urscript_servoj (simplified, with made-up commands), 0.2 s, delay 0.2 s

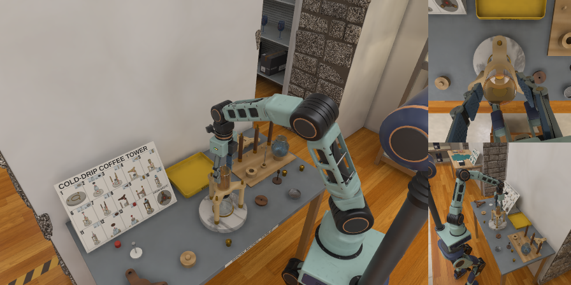R joints -29 23 -42 102 17 62 -15, 492 -34 1008, -1 0 -100, -7 -100 0, 70. Torso joints 331. Base. Camera 62 721 1846, 42 -66 -62, -85 -53 -1
servoj([-0.5074, 0.4062, -0.7271, 1.7793, 0.2989, 1.0809, -0.2553])
rq_move(125)
set_torso([0.331])
set_base([0.000, 0.000, 0.0000])

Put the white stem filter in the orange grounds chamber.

servoj([-0.5591, 0.3919, -0.7011, 1.6323, 0.2634, 1.2075, -0.1850])
rq_move(137)
